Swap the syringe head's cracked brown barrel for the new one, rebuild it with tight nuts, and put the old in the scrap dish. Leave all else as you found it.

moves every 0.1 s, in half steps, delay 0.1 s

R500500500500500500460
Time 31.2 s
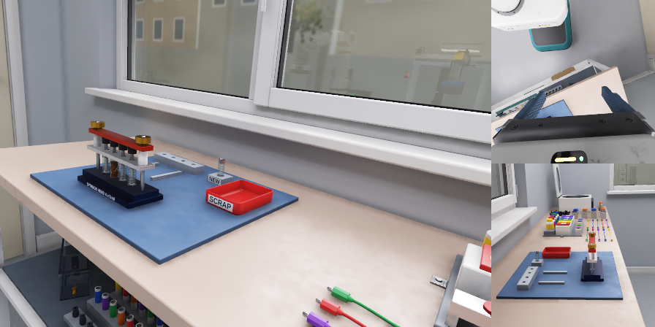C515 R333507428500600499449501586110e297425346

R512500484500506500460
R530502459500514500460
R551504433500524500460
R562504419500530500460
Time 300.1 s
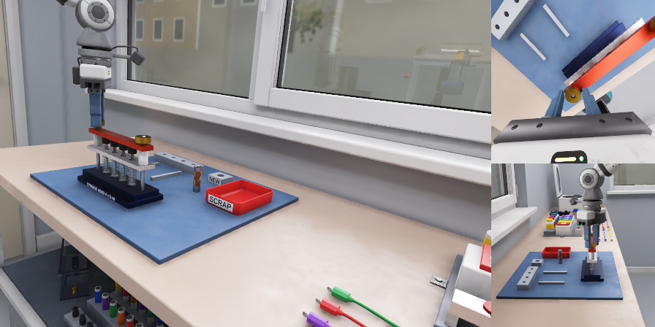C515 R419534433500600500529500404036e352427390

R500498500500500500464
hold
hold
hold
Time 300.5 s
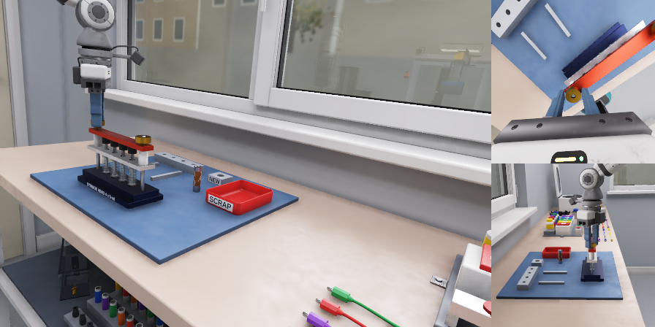C515 R419534433500600500530500404030e352427390

hold
hold
R500500500500508500500
R500500500500546500500
R500500500500588500500
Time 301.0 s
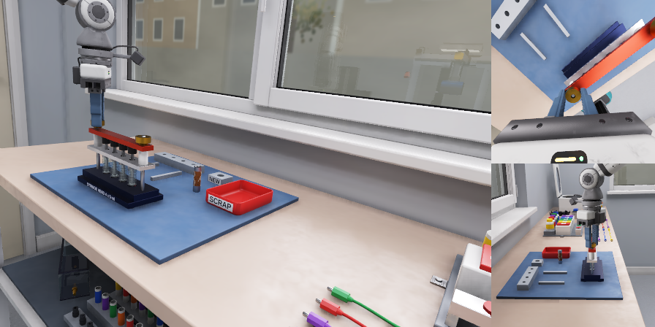C515 R419534433500600500526500403029e352427390

R500500500500612500500
R500500500500618500500
R499500502502618501500
R499500502502620501500
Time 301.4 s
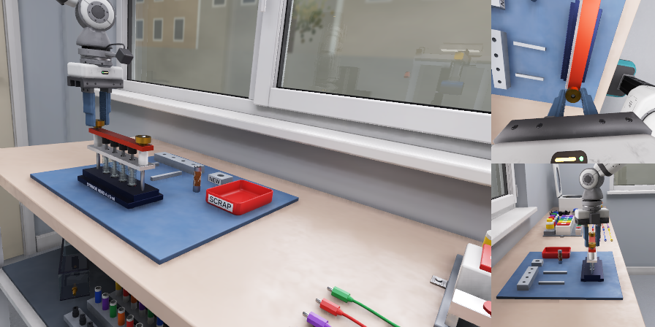C515 R419534433500600500452500412029e352427390

R499500502502620501500
R499500502502620501500
R499500502502618501500
R499500502502618501500
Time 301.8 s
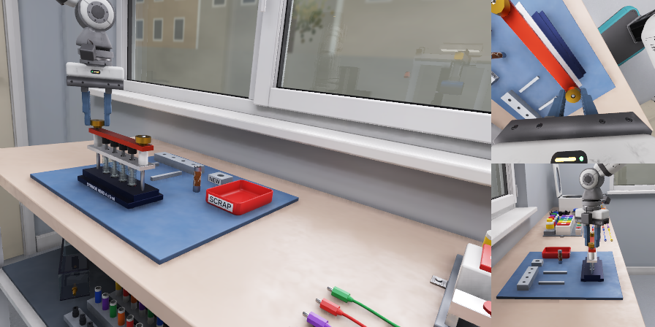C515 R419534433500600500403500475029e352427390

R499500502502620501500
R499500502502620501500
R499500502502620501500
R501500503502618501500
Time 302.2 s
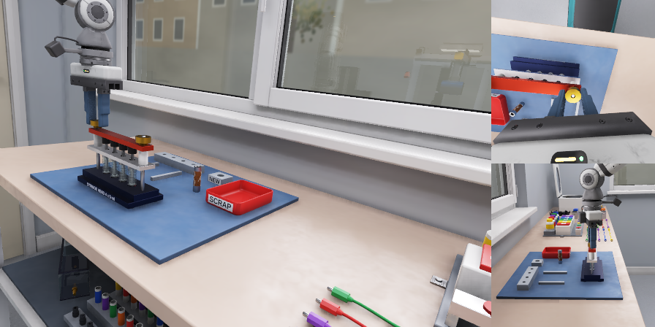C515 R419534433500600500416500554029e352427390

R502500501502618501500
R502500501502620501500
R502500501502620501500
R502500501502620501500
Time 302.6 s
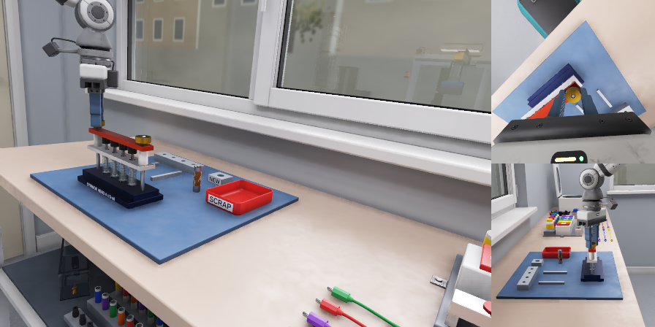C515 R419534433500600499482501598029e352427390

R502500501502620501500
R502500501503620499500
R502500501503618499500
R500500500503618499500
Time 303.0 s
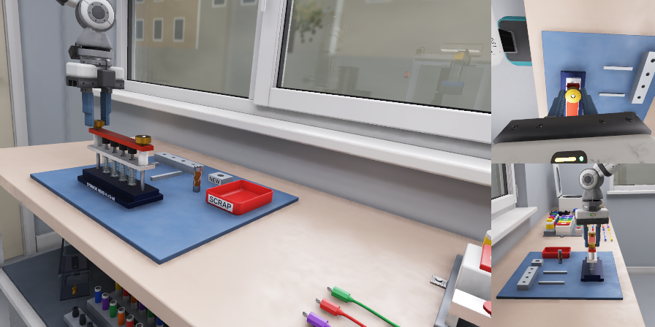C515 R419534433500600499560501580029e352427390

R500500500503620499500
R500500500503620499500
R500500500502620501500
R500500500502618501500
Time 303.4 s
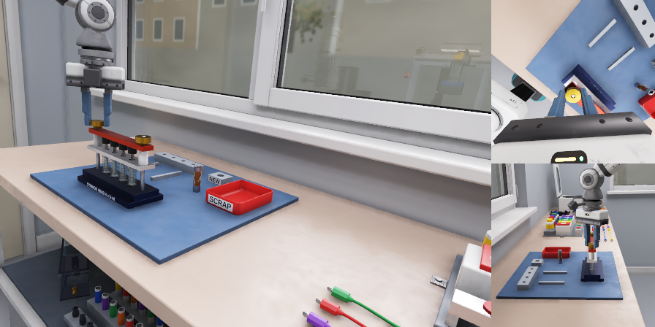C515 R419534433500600500599500511029e352427390

R500500500500618500500
R500500500500612500500
R500500500500574500500
R500500500500532500500
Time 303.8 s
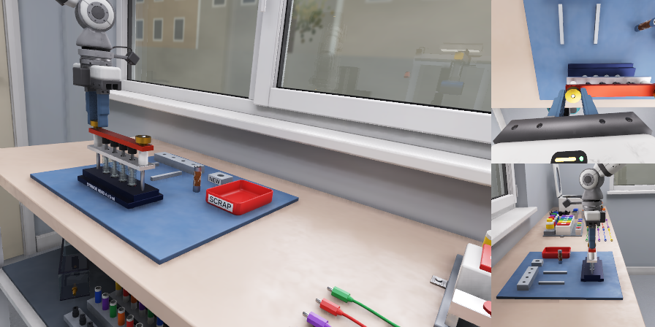C515 R419534433500600500578500438029e352427390

hold
hold
R500500500500500500510
R500500500500500500507
hold
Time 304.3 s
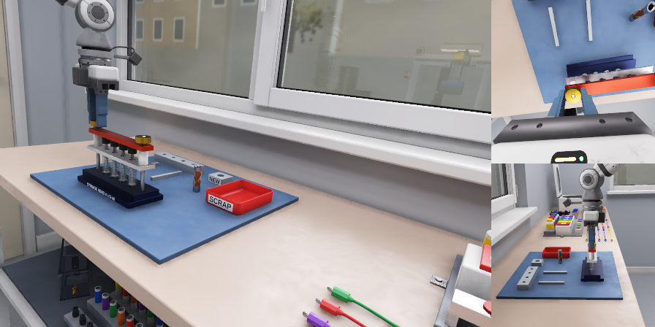C515 R419534433500600500575500433029e352427390

hold
R500500500500492500500
R500500500500454500500
R500500500500412500500
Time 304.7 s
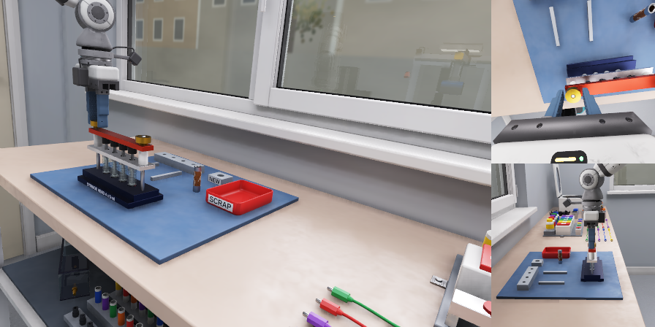C515 R419534433500600500577500437036e352427390

R500500500500386500500
R500500500500382500500
R500500500500382500500
R500498500501382498500
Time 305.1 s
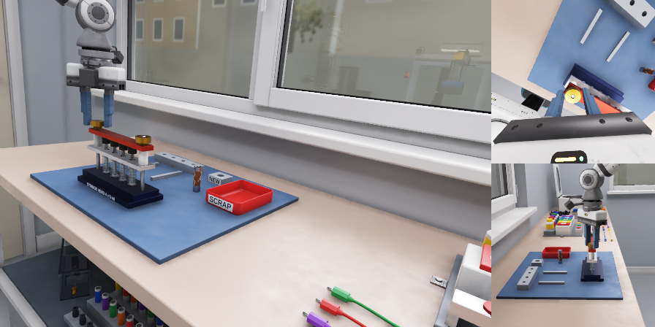C515 R419534433500600500600500507036e352427390

R498498499499380497500
R498500499498380499500
R500500500498380499500
R502500501500382500500
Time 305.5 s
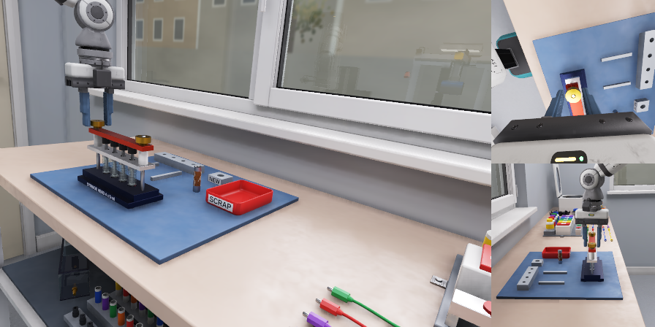C515 R419534433500600500563500578036e352427390

R500500500500382500500
R498500499500380500500
R500500500498380499500
R500498500498382499500
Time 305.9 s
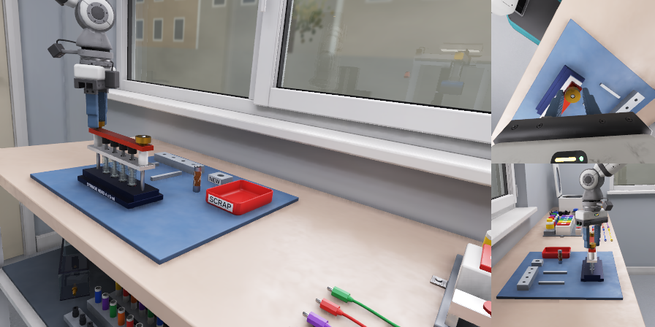C515 R419534433500600500486500599036e352427390

R500500500498382499500
R500500500500380500500
R501500498500380500500
R500500500500382500500
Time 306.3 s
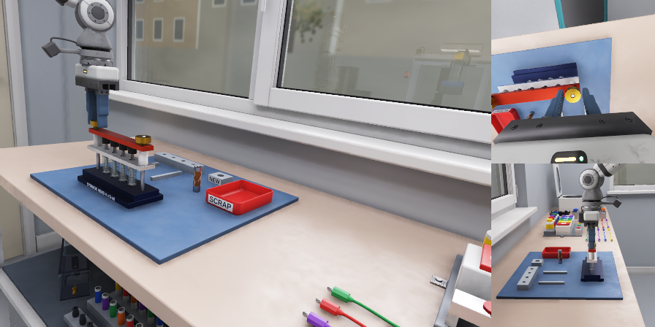C515 R419534433500600500418500557036e352427390

R500500500499382497500
R500500500499380497500
R500498500500380500500
R500500500500380500500
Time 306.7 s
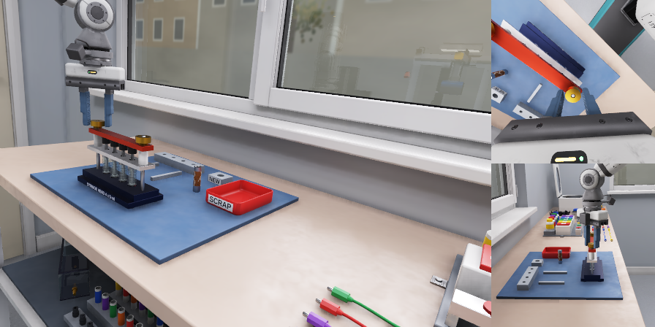C515 R419534433501600500402501479036e352427390

R500500500500382500500
R498500499499382497500
R500498500498382499500
R500500500498380499500
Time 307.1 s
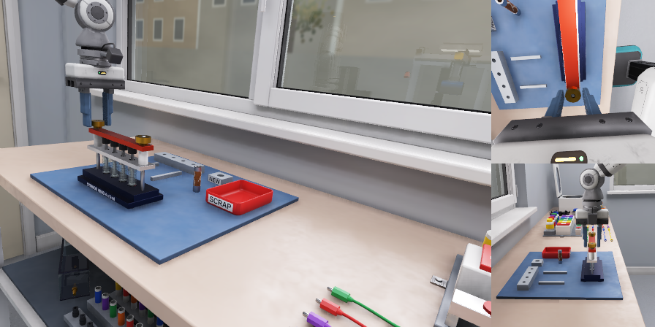C515 R419534433500600500448500414036e352427390

R500500500500380500500
R500500500500388500500
R500498500500426500500
R500500500
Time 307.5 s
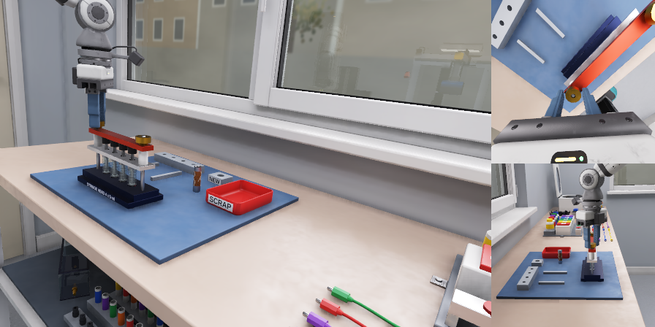C515 R419534433500600500524500403036e352427390

hold
R500500500500500500464
hold
hold
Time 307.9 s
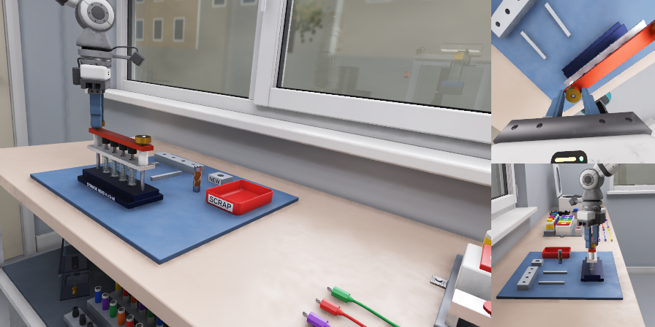C515 R419534433500600500530500405030e352427390

hold
R500500500500508500500
R500500500500546500500
R500500500502588501500
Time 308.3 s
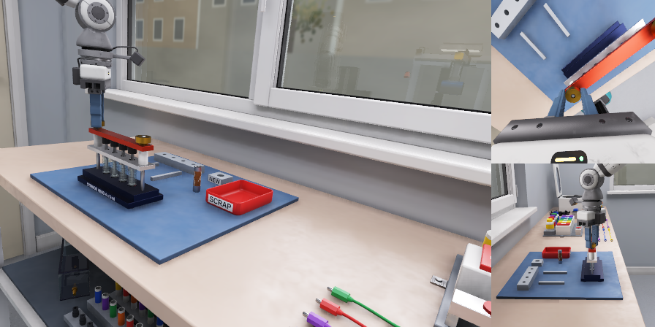C515 R419534433500600500526500403029e352427390

R500500500502614501500
R500500500500618500500
R500500500500620500500
R500500500502620501500
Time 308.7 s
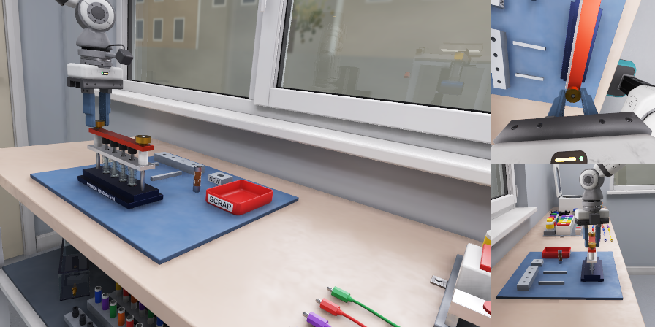C515 R419534433500600500452500412029e352427390

R500500500502620501500
R500500500502618501500
R500500500500618500500
R500500500500620500500
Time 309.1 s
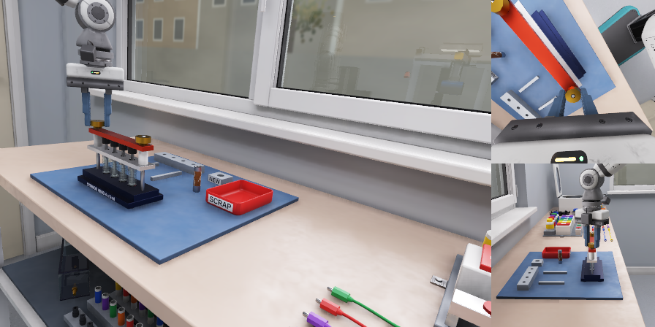C515 R419534433500600500403500475029e352427390

R500500500502620501500
R500500500502620501500
R500500500502618501500
R500500500500618500500
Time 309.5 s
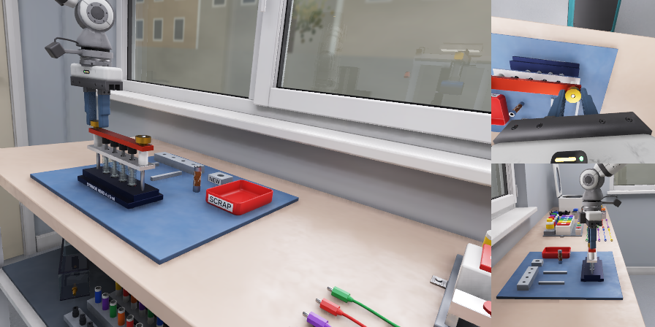C515 R419534433500600500416500554029e352427390

R500500500502620501500
R500500500502620501500
R500500500502620501500
R500500500502618501500
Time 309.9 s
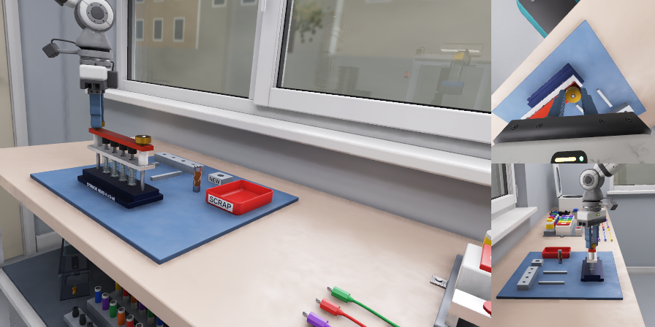C515 R419535433501600500482501598029e352427390

R500500500502618501500
R500500500502620501500
R500500500504620502500
R500500500504620502500
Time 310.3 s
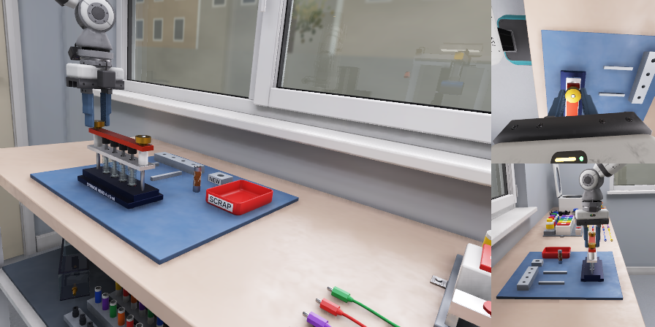C515 R419535433500600499560501580029e352427390

R500500500503620499500
R500500500500620500500
R500500500500618500500
R500500500500618500500
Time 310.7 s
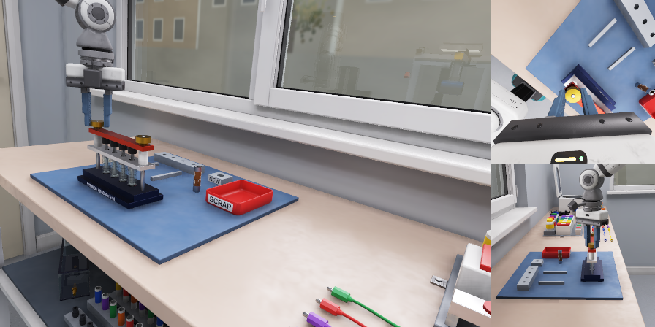C515 R419535433500600500599500511029e352427390

R500500500502618501500
R500500500502612501500
R500500500500574500500
R500500500500532500500
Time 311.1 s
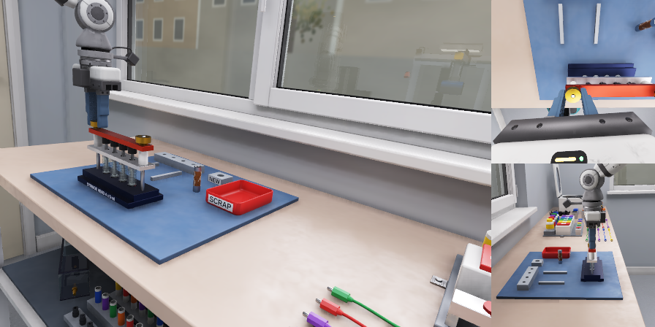C515 R419535433500600500579500438029e352427390

hold
hold
R500500500500500500510
R500500500500500500507
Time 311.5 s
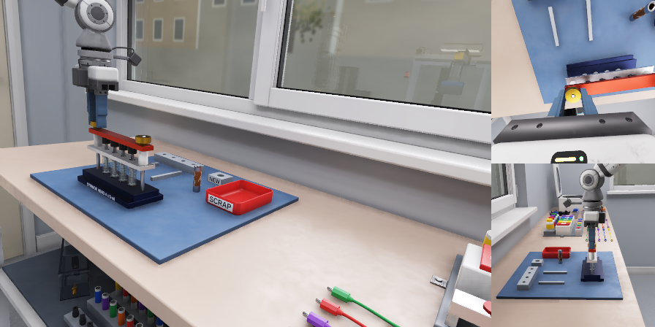C515 R419535433500600500575500433029e352427390

hold
hold
R500500500500492500500
R500500500500454500500
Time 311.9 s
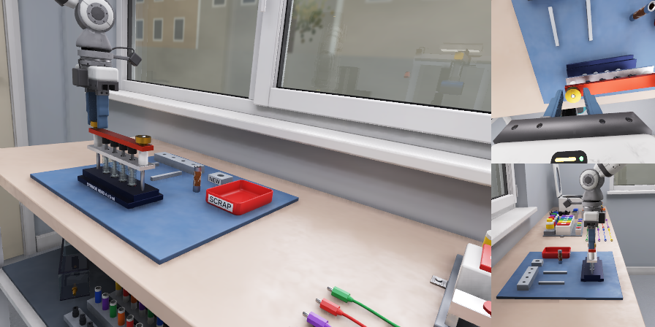C515 R419535433500600500575500434039e352427390

R500500500500412500500
R500498500500388500500
R500498500500382500500
R500500500498380499500
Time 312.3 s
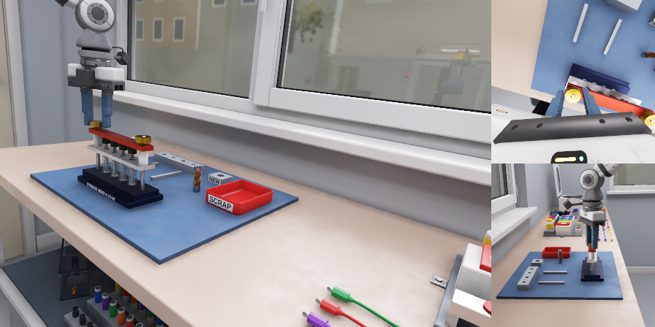C515 R419535433500600500599500486036e352427390

R500500500499380497500
R500500500501380498500
R500498500500382500500
R500500500498382499500
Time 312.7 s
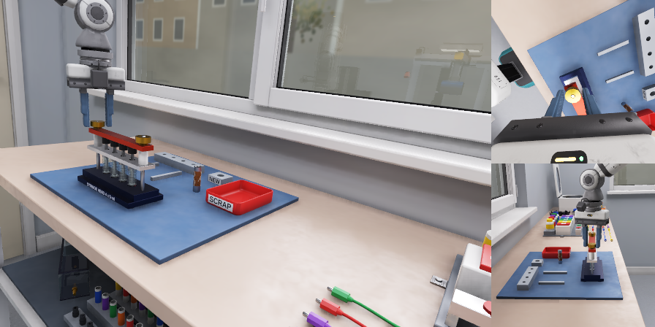C515 R419535433500600500577499564036e352427390

R500500500498380499500
R498500499500380500500
R500500500500382500500
R500500500498382499500
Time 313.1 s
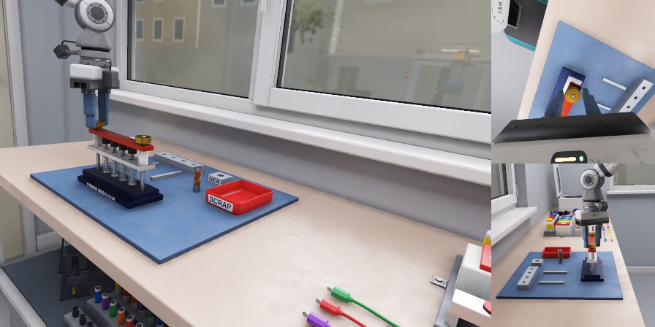C515 R419535433500600500506500600036e352427390

R500500500498380499500
R500500500498380499500
R500500500500382500500
R500500500500382500500
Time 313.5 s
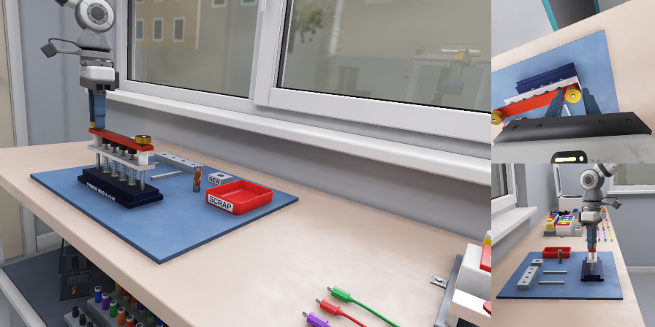C515 R419535433500600500431500573036e352427390

R500498500500380500500
R500498500498380499500
R500500500499382497500
R500500500501382498500
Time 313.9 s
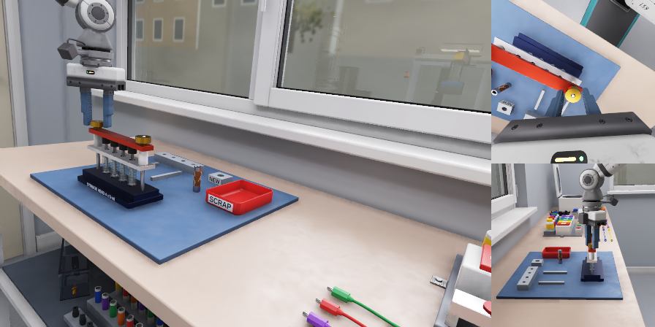C515 R419535433500600500400500499036e352427390

R500500500500380500500
R500500500498380499500
R500500500498380499500
R500500500500382500500
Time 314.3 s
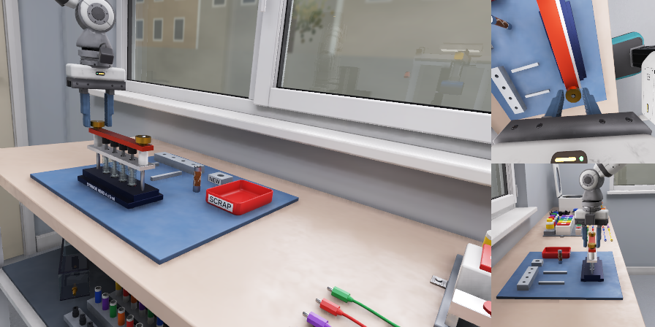C515 R419535433500600500432500426036e352427390

R500498500500382500500
R500500500501382498500
R500498500501388498500
R501500498500426500500
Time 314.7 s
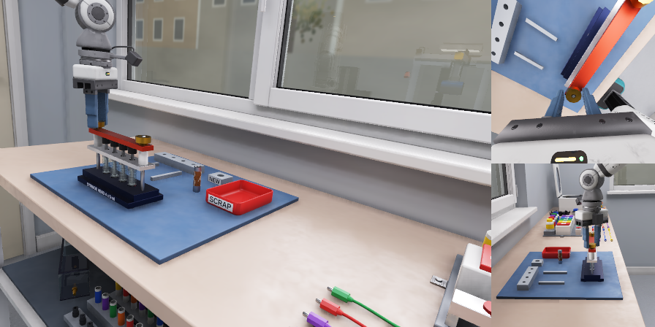C515 R419535433500600500507500400036e352427390

R500500500500468500500
hold
R498500499500500500464
hold
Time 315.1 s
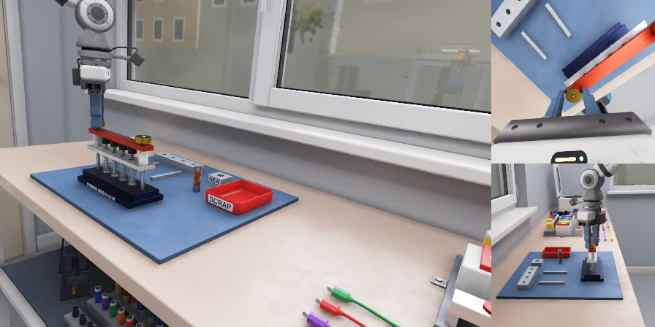C515 R419535433500600500530500405036e352427390

hold
hold
R500498500
hold
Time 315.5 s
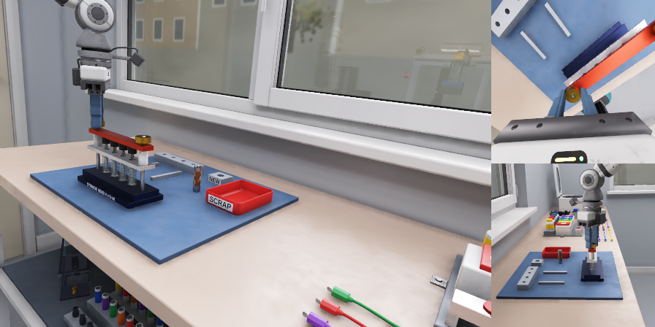C515 R419535433500600500530500405029e352427390

R500498500500508500500
R500498500500546500500
R500498500500588500500
R500498500500614500500
R500498500500618500500
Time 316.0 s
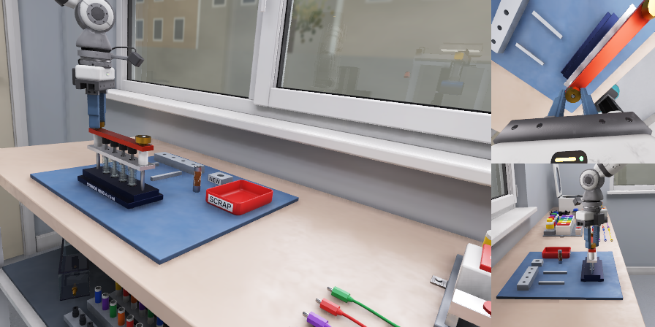C515 R419535433500600500501500400029e352427390

R500498500502618501500
R500498500502618501500
R500498500502620501500
R500498500502620501500
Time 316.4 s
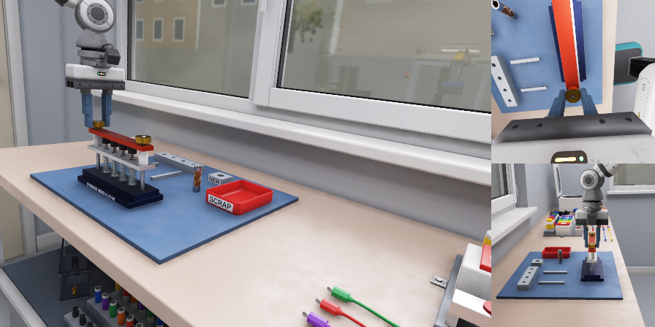C515 R419535433500600500428500430029e352427390

R500498500502620501500
R500498500502620501500
R500498500502620501500
R500498500502618501500
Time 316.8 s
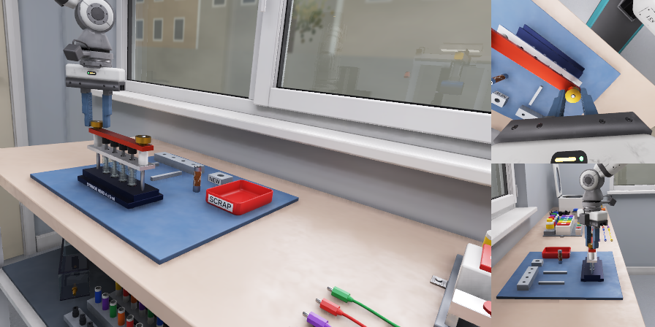C515 R419535433500600500400500506029e352427390

R500498500502618501500
R500498500501620503500
R500498500501620503500
R500498500501620503500
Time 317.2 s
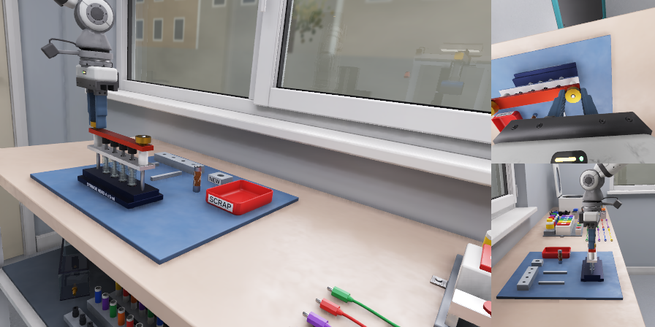C515 R419535433500600500436500577029e352427390

R500498500502618501500
R500498500502620501500
R500498500502620501500
R500498500502620501500
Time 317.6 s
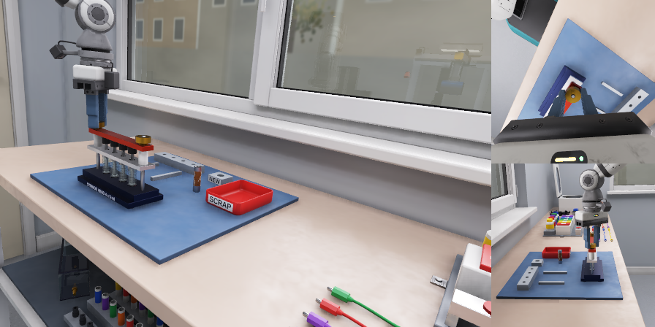C515 R419535433500600499512501599029e352427390

R500498500502618501500
R500498500503618499500
R500498500503620499500
R500498500502620501500
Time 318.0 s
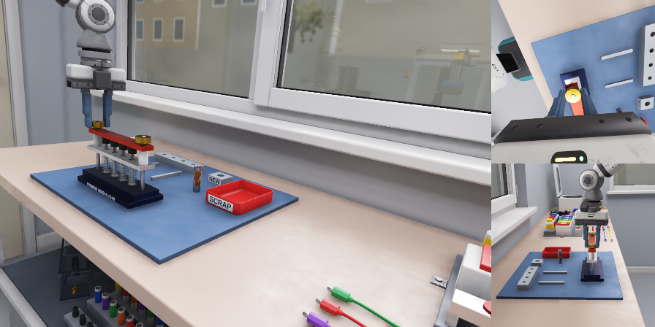C515 R419535433500600499581501559029e352427390

R500498500502620501500
R500498500500618500500
R500498500500618500500
R500498500500612500500
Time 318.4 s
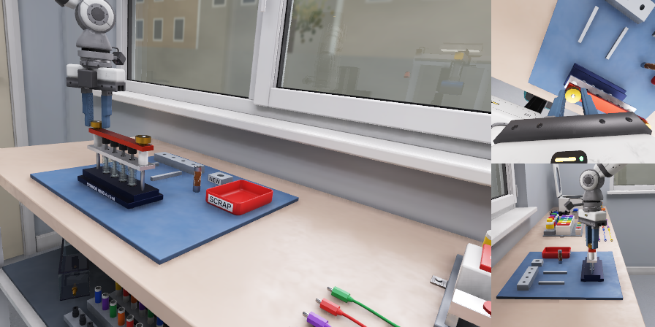C515 R419535433500600500598500481029e352427390

R500498500500574500500
R500498500500532500500
hold
hold
